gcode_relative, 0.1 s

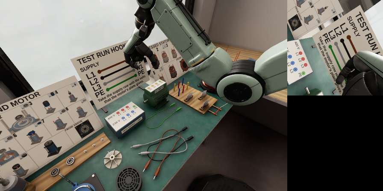R 662 108 1094, -15 -32 -93, 89 36 -27, 52, tips 20 3 149, 20 94 141, 8 53 90, -14 48 80. Camera 272 431 1362, 60 -47 -65, -66 -75 -7

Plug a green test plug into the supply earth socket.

G91 G1 X-4.4 Y-4.6 Z-11.1 A-1.5 B2.0 C3.3 S41.3
M100 (thumb) 0.0 3.0 -0.3
M100 (index) 0.3 -2.7 -0.4
